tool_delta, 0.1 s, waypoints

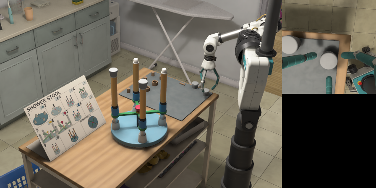R 411 1324 2153, 0 100 0, 45 0 -89, 64, tips 0 -38 200, 33 19 199, -34 20 199. Base. Camera 1383, 0 54 84, 100 0 0

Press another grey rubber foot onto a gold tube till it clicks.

R500500522500500500501t500500500i500501500m500500500 B500500500
